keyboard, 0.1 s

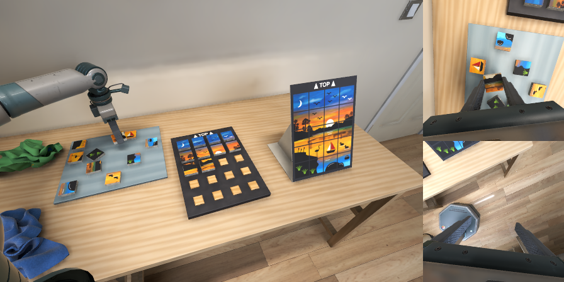R 538 338 100, 0 100 0, 96 0 -29, 128. L -379 539 584, -1 100 0, 54 1 -84, 50. Base. Head 17 44. Camera 612, 0 70 72, 100 0 0

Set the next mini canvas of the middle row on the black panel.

L> d24 s6 q4 x6
